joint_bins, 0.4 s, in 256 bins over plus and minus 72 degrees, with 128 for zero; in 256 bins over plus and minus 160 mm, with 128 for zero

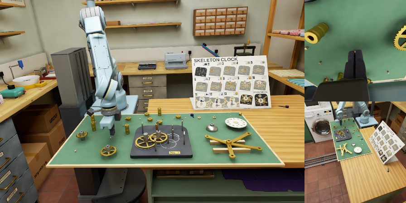R joints 90 28 14 120 -22 39 -76, 144 -420 50, 0 0 -100, -2 -100 0, 1. Torso joints 522. Base. Camera 364 -1150 482, -6 92 -38, 100 4 -5

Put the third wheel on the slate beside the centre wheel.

125 133 123 105 129 148 135 108 128 128 128 128
